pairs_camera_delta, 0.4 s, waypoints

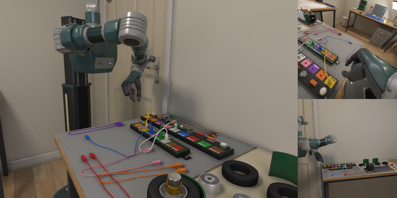R -60 -1 872, 24 97 -9, -67 10 -74, 7, tips 15 31 125, 15 63 125, 7 43 74, -10 40 66, -21 39 59. Base. Camera 293, 3 -98 -21

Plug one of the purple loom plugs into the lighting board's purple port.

position x=-19 y=+3 z=-16 rotation rx=+11.5 ry=+19.4 rz=+12.1 grip=-1 thumb thumb_x=+0 thumb_y=+0 thumb_z=+0 index index_x=+0 index_y=+0 index_z=+0 middle middle_x=-1 middle_y=+0 middle_z=+0 ring ring_x=+0 ring_y=+0 ring_z=+0 little little_x=+0 little_y=+0 little_z=-1 | base forward=+0 left=+0 turn_left=+0.0
